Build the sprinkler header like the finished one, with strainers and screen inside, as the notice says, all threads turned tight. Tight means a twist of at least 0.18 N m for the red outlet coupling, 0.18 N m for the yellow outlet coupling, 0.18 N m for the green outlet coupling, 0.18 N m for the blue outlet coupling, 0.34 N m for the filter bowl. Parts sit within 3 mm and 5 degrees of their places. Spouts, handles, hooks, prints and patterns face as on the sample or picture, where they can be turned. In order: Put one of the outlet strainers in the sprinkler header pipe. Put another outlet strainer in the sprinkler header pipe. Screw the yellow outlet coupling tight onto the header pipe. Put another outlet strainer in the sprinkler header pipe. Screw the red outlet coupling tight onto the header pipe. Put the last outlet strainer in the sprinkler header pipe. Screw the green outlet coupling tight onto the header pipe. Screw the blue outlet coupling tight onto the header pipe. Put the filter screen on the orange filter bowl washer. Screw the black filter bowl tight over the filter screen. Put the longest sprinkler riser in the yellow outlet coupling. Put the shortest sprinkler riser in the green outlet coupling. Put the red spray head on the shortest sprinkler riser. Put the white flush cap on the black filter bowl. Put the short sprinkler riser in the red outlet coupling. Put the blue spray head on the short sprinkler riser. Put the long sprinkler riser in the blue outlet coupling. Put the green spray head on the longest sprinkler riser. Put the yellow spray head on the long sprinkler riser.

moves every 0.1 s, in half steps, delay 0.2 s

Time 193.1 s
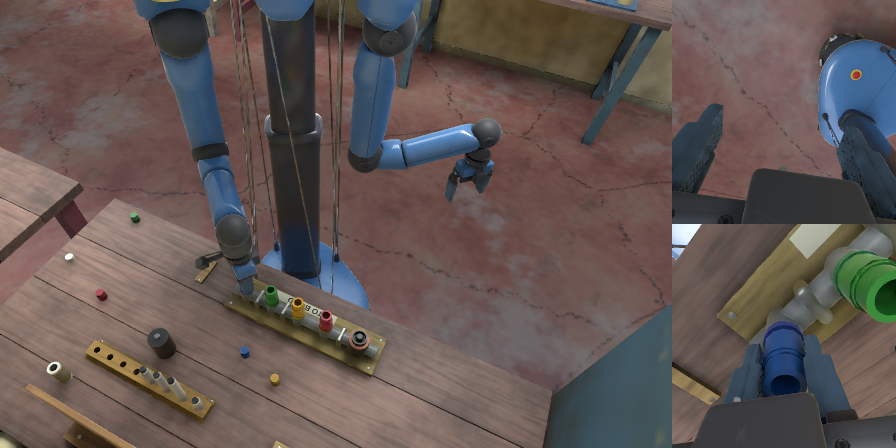C552 R449766402500600500540500408032e422718477 L604754475500600500406500467094e527718476

R501498501500602500500
R501498501499602499500
R501498501499602499500
R503498500500602500500
R503498500500602500500
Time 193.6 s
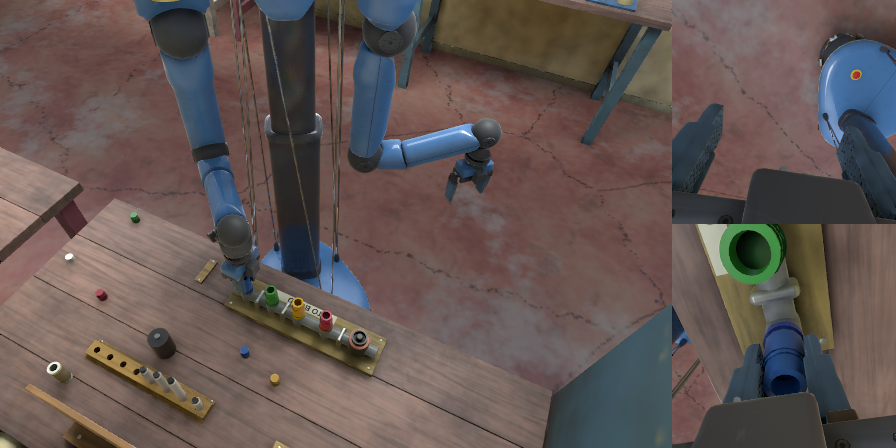C552 R449766402499600500446500416032e422718476 L604754475500600500406500467094e527718476

R501498501499602499500
R501498501499602499500
R501498501500604500500
R501498501500604500500
R501498501500602500500
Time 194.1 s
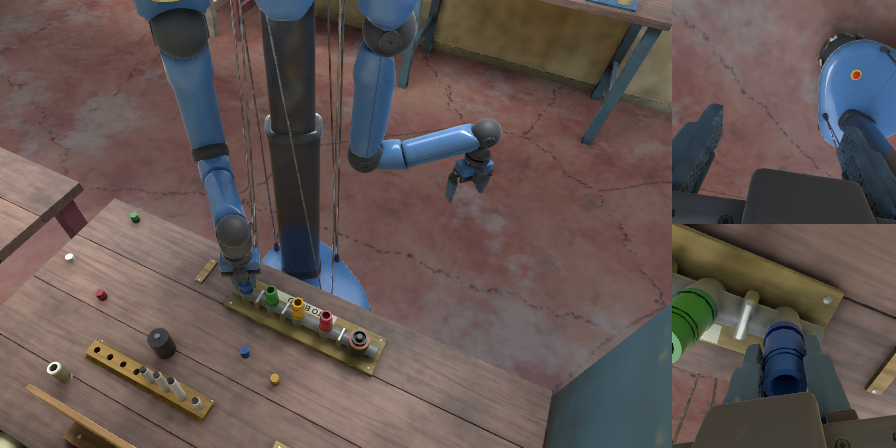C552 R449767402500600500400500499032e422718476 L604754475500600500406500467094e527718476

R501498501500602500500
R501498501500602500500
R501498501500602500500
R501498501500602500500
R501498501500602500500
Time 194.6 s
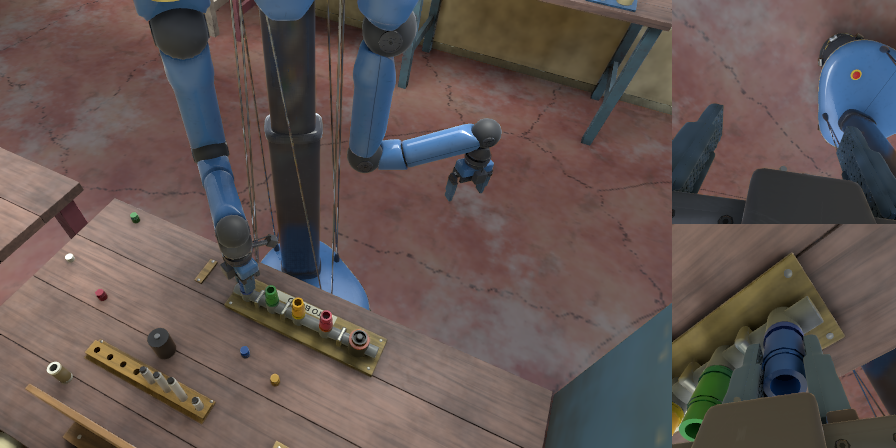C552 R449767402500600500452500588032e422718476 L604754475500600500406500467094e527718476

R501498501500602500500
R501498501500604500500
R501498501500604500500
R501498501500602500500
R501498501500602500500
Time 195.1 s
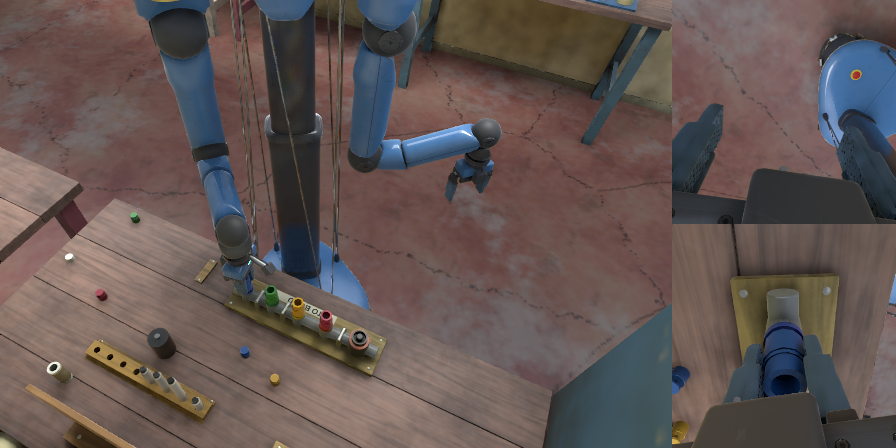C552 R449767402500600500539500592032e422718477 L604754475500600500406500467094e527718476

R501498501500578500500
R501498501500536500500
hold
hold
R501498501500500500511
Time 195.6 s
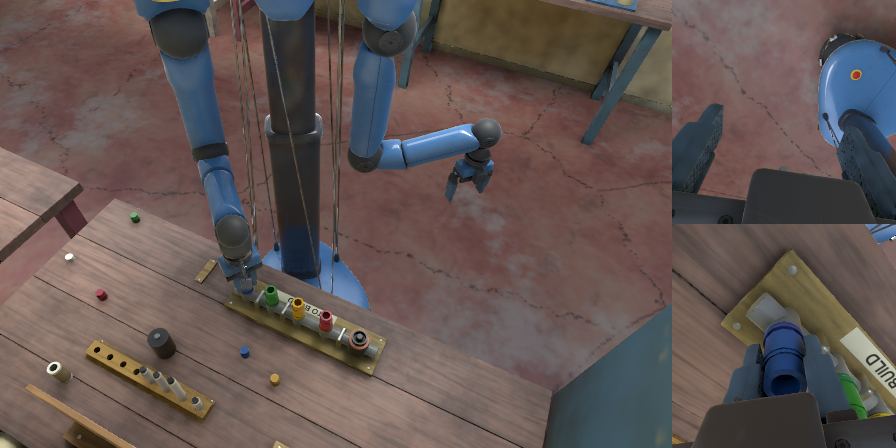C552 R449767402500600500587500550032e422718477 L604754475500600500406500467094e527718476

hold
hold
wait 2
R500500500
R499500499500492500500
R499500499500456500500
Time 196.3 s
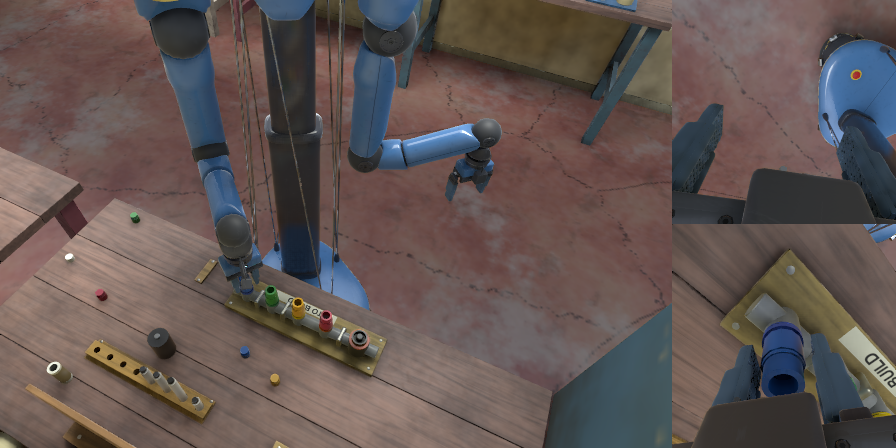C552 R449766402500600500587500550043e422718477 L604754475500600500406500467094e527718476

R500500500500418500500
R500500500500400500500
R500500500500398500500
R500500500500398500500
R500500500500398500500
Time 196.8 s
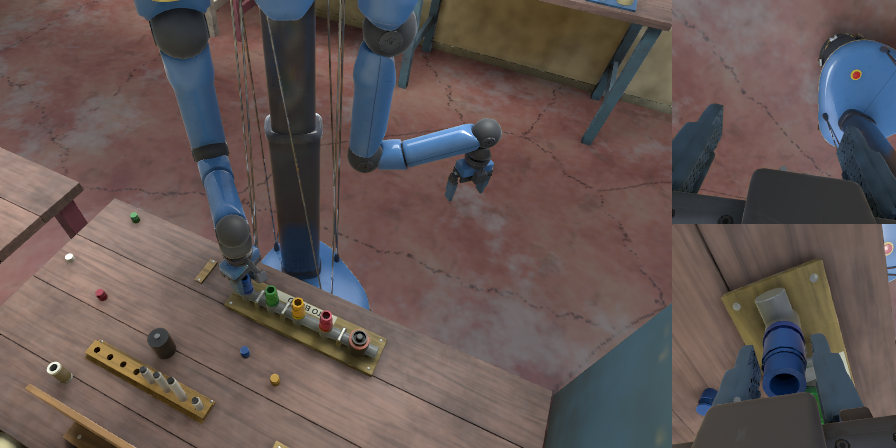C552 R449767402500600500550500587043e422718477 L604754475500600500406500467094e527718476

R500500500500398500500
R499498501500398500500
R499498501500398500500
R500500500500398500500
R500500500500398500500
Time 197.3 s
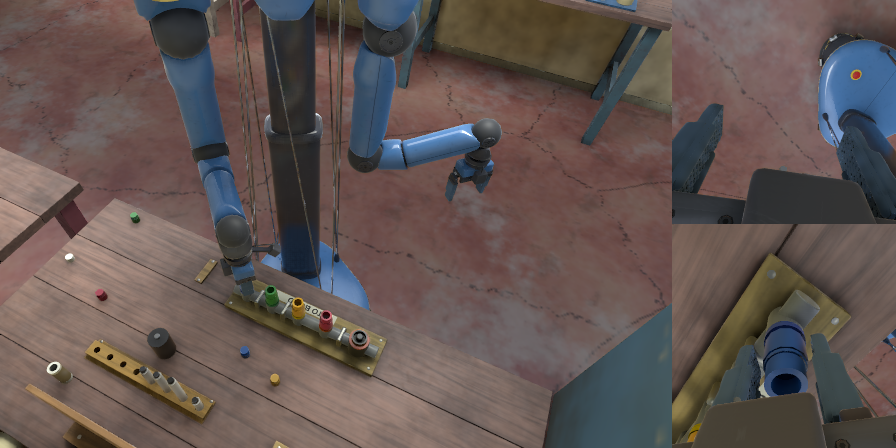C552 R449766402500600500447500585043e422718476 L604754475500600500406500467094e527718476

R500500500500398500500
R500500500500398500500
R500500500500398500500
R500500500500398500500
R500500500500398500500
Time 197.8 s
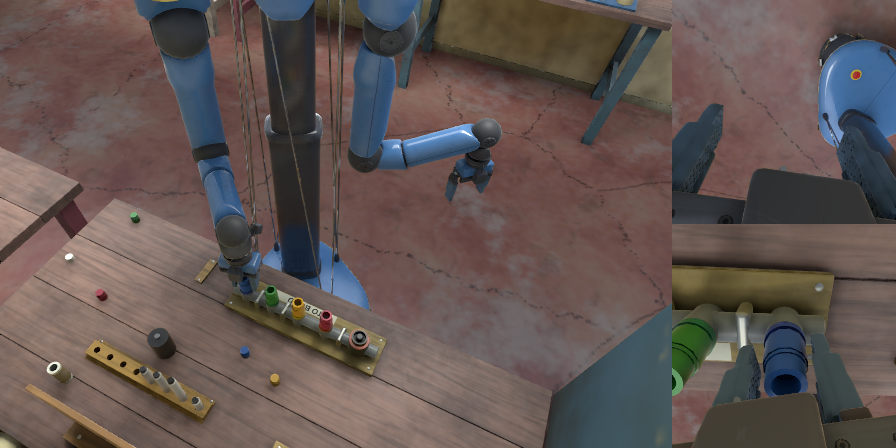C552 R449767402500600500401500512043e422718476 L604754475500600500406500467094e527718476

R500498500499396501500
R500498500499396501500
R500500500500398500500
R500500500500398500500
R500500500500398500500
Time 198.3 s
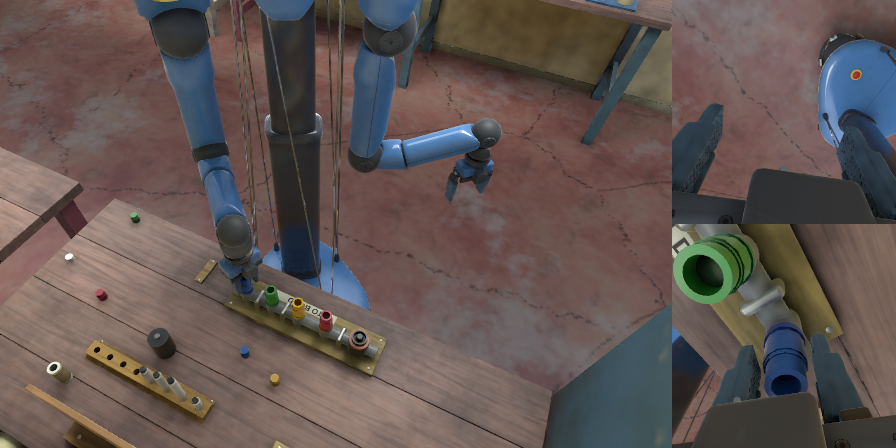C552 R449766402500600500436500424043e422718476 L604754475500600500406500467094e527718476

R500500500500398500500
R500500500500398500500
R500500500500398500500
R500500500500398500500
R500498500500398500500
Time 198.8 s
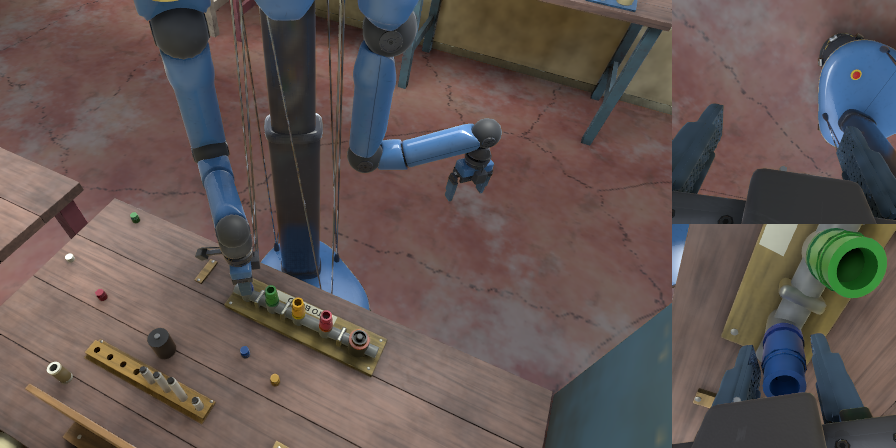C552 R449767402500600500528500404043e422718476 L604754475500600500406500467094e527718476

R499498501500398500500
R500500500500398500500
R501500501500398500500
R500500500500404500500
R500500500500440500500
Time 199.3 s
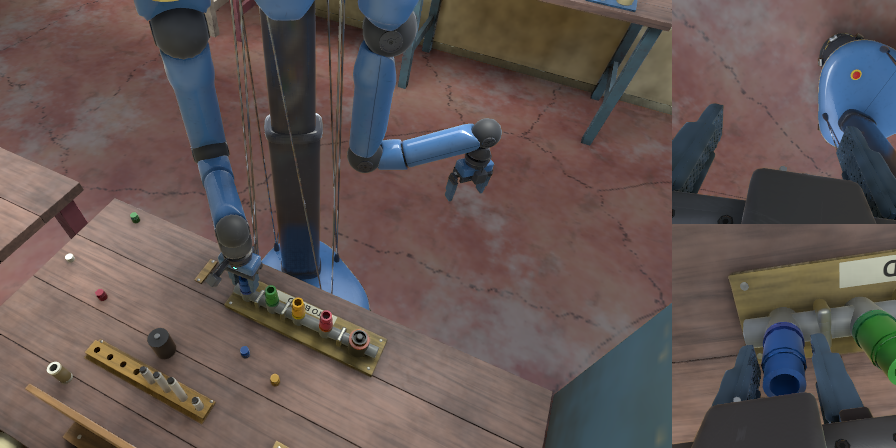C552 R449767402500600500595500470043e422718476 L604754475500600500406500467094e527718476

hold
hold
hold
R499498501499500499460
R499500501499500499460
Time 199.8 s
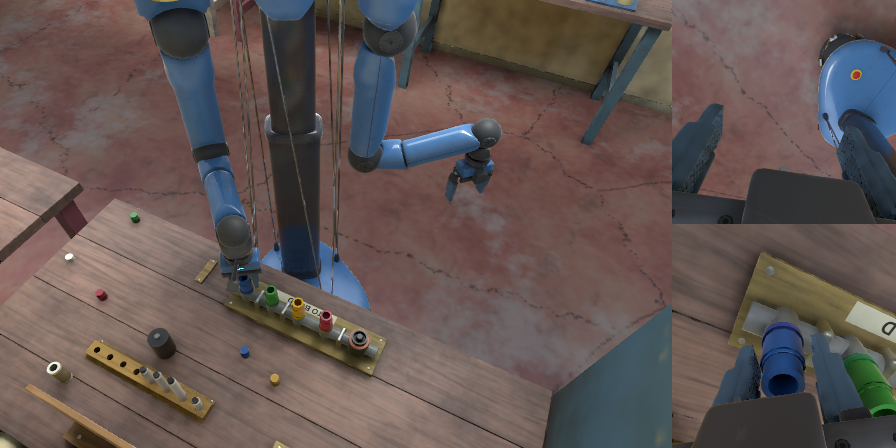C552 R449767402500600500599500515043e422718476 L604754475500600500406500467094e527718476

R500500500500500500460
hold
R501498499500500500468
hold
R501498499500524500500
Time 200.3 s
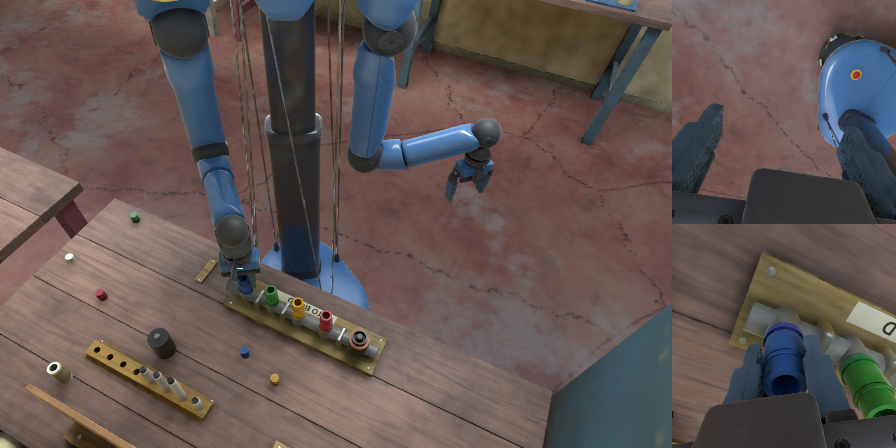C552 R449767402500600500599500516031e422718477 L604754475500600500406500467094e527718476

R501500499500566500500
R501500499500594500500
R501500499500602500500
R500500500500602500500
R500500500500602500500
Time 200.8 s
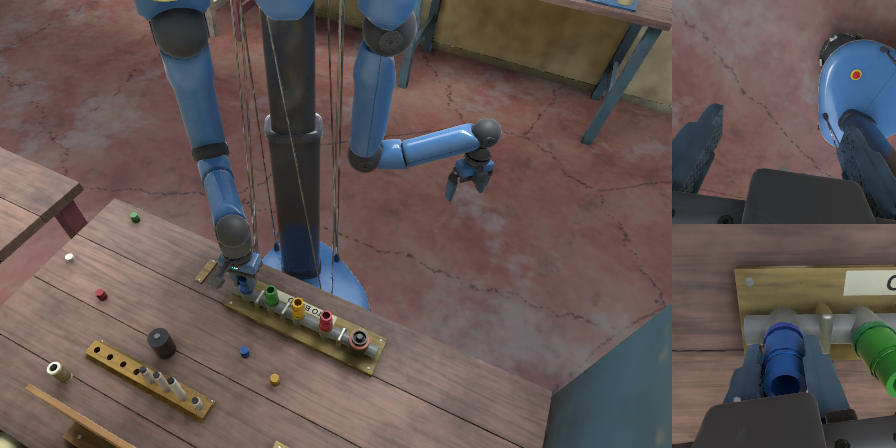C552 R449767402500600500589500455031e422718477 L604754475500600500406500467094e527718476

R500500500500602500500
R500500500500602500500
R500500500500602500500
R500500500500602500500
R500500500500602500500
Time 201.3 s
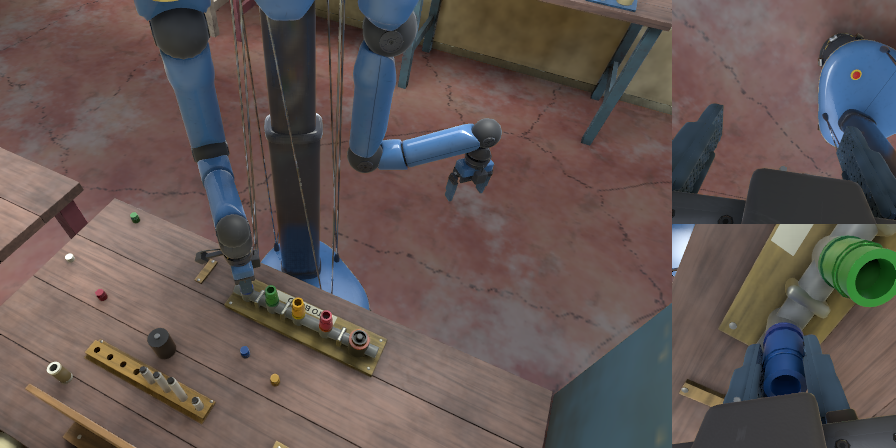C552 R449767402500600500521500402031e422718477 L604754475500600500406500467094e527718476

R500500500500602500500
R501500501500604500500
R501500501500604500500
R501500501500602500500
R501500501500602500500
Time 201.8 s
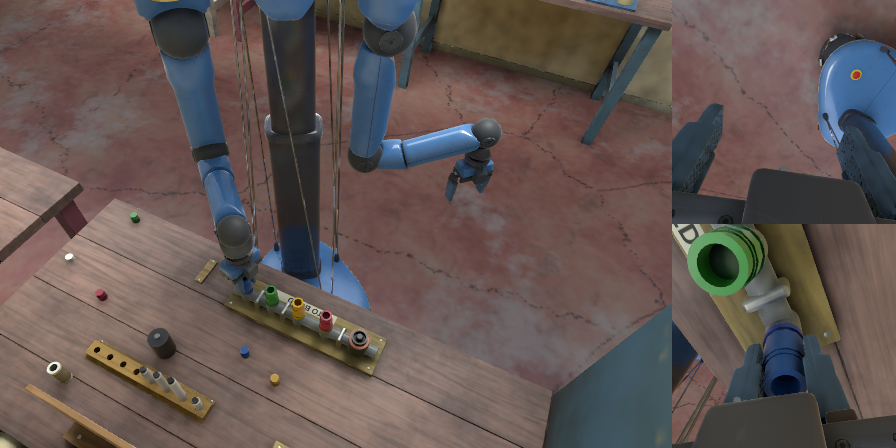C552 R449767402499600500430500429031e422718476 L604754475500600500406500467094e527718476

R501500501500602500500
R501500501500602500500
R501500501500602500500
R501500501499602499500
R501500501499602499500
